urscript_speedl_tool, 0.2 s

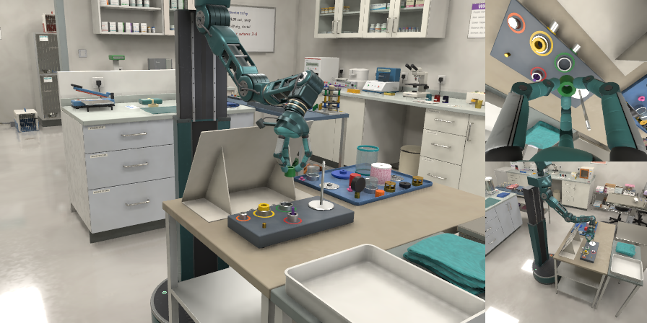R 142 338 1203, 0 100 1, 73 -1 68, 26, tips 0 -20 152, 19 11 152, -18 11 152. Base. Camera 508, 0 26 97, 100 -1 0

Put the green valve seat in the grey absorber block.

speedl(in_tool([0.010, -0.035, 0.167, -0.01, 0.00, 0.09]), a=5)
rq_move(236)
set_thumb([0.000, 0.000, 0.000])
set_index([0.000, 0.000, 0.000])
set_middle([0.000, 0.000, 0.000])
set_base([0.000, 0.000, 0.00])
